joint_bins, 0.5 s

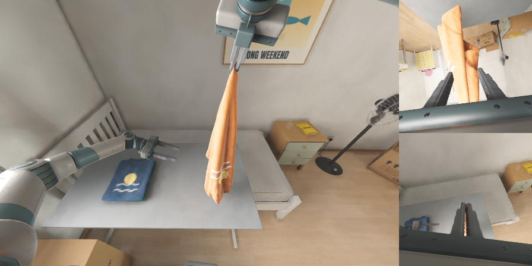R joints 124 25 -81 110 86 -98 -81, 595 -58 814, 66 0 -75, -18 -97 -16, 5. L joints 54 52 -73 81 149 -59 80, 607 184 360, -1 -95 -30, 100 -2 3, 62. Torso joints 927. Base. Camera 141 10 922, 76 7 -65, 9 -100 0

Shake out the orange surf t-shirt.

128 128 128 128 128 128 124 6 122 125 137 125 124 125 132 118 127 128 128 128
